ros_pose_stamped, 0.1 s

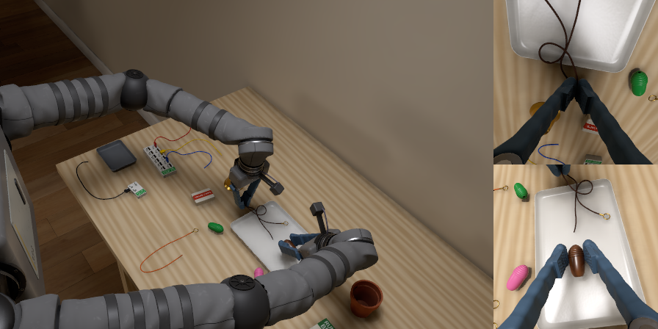R 657 -28 853, -17 69 -71, 97 24 0, 22. L 602 153 843, -3 13 -99, -97 -26 0, 0. Camera 231 -620 1830, 31 64 -70, 92 -39 5
right_pose: {position: {x: 0.6567, y: -0.0276, z: 0.8533}, orientation: {x: -0.569, y: -0.728, z: -0.236, w: 0.302}}
right_gripper: {position: 0.0217}
left_pose: {position: {x: 0.6016, y: 0.1530, z: 0.8427}, orientation: {x: -0.792, y: 0.606, z: 0.054, w: 0.043}}
left_gripper: {position: 0.0000}

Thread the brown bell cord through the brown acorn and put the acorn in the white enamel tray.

right_pose: {position: {x: 0.6578, y: -0.0334, z: 0.8733}, orientation: {x: -0.568, y: -0.728, z: -0.236, w: 0.304}}
right_gripper: {position: 0.0012}
left_pose: {position: {x: 0.6012, y: 0.1525, z: 0.8616}, orientation: {x: -0.792, y: 0.606, z: 0.055, w: 0.042}}
